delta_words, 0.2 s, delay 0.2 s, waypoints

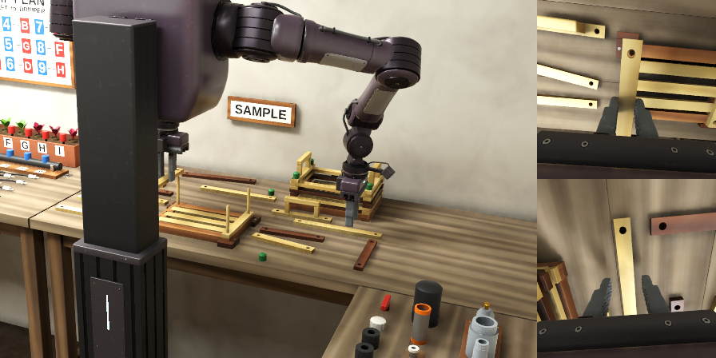R 245 694 1682, 0 100 0, -34 0 -94, 41. L -249 610 1733, 0 100 0, 94 1 -34, 21. Base. Camera 1535, 1 33 94, 100 -4 0

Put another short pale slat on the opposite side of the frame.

R away 1 tipaway 0 L down 10 tipaway 0 close 21 B501500500
